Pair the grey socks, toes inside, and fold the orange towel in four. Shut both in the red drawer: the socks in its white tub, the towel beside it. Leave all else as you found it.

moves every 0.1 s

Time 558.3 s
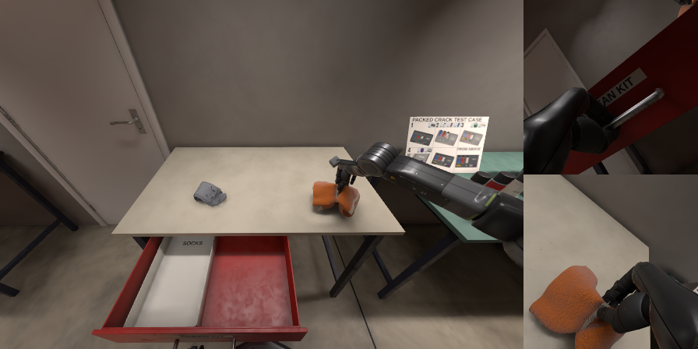C539 R576614375500600503506497600006t519532625i521554627m504552628r487548622l472549609e619566283 L457671267499557582500582443000t515456623i521449626m505453622r487453621l472443610e393619220

hold
hold
hold
hold
hold
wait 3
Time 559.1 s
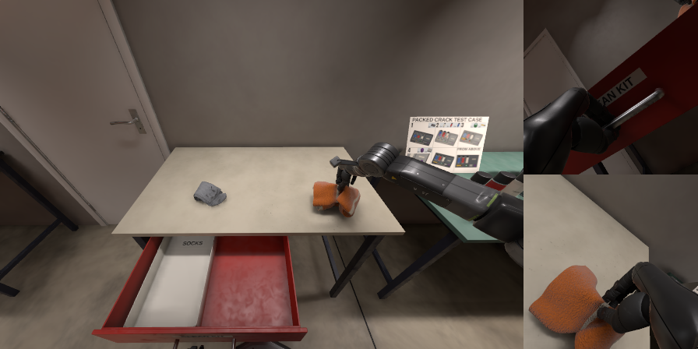C539 R576614374500600503506497600006t519532625i521554627m504552628r487548622l472549609e619566283 L457671267499557582500582443000t515456623i521449626m505453622r487453621l472443610e393619220

R490498495 L502497494t504473486i498518492m500503498r501502499l501503499
R477499490 L502497496t501492497i499506498m500501499r500501500l500501500
R462499485499499500500 L502497499t500501500i500499500m500499500r500499500l500499500
R454499483499498500500 L501496499t500501500i500499500m500498500r500499500l500499500
R448499482e485499517 L501490491t500501499i500499499m500498500r500498500l500498500
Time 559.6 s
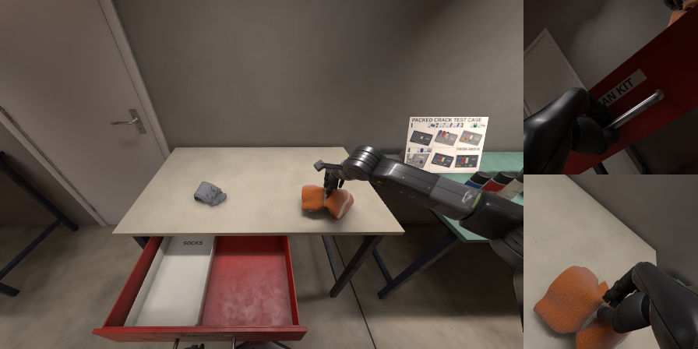C539 R560614369500600502505498600006t519532625i521554627m504552628r487548622l472549609e616567287 L457670267499557582500582443000t515460624i521447626m505451622r487452622l471442610e393619220

R447500482499499500500 L498482483500500500500t500501499i500498499m500497500r500497500l500497500
R447500482499498500500 L487471480499502500500t500503499i500491500m500493500r499492500l501494500
R447499481 L475460480498504500500t500507499i500484500m500489500r500484499l501492499
R447499481499498500500 L466454487497505500500t500513499i500483500m500483502r501479499l501491500e458454506
R446500482 L463453491497505500500t500518501i500484500m500480502r501482499l500485500e458447510
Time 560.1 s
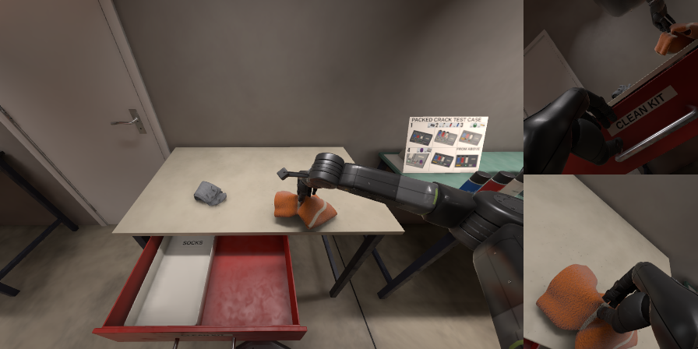C539 R533614360500600501502499600006t519532625i521554627m504552628r487548622l472549609e605567298 L447653259504561579497580440030t515476624i521429626m505433625r486429622l472431610e381607219

R448501483499498500500t502546475 L462454494497505500500t500518501i500485500m500482501r501484499l500485500
R449501481 L463455498497506500500t500518501i500485500m499482501r501486500l501483499
R452501476499499500500 L466459511497506500500t500518500i500484500m499482500r501483500l501485498
R454501470499499500500 L471465528497505500500t500518500i500483500m500482500r500484500l500486496
R459503464 L479477544498504500500t500516498i500483499m500483500r500485500l500487495
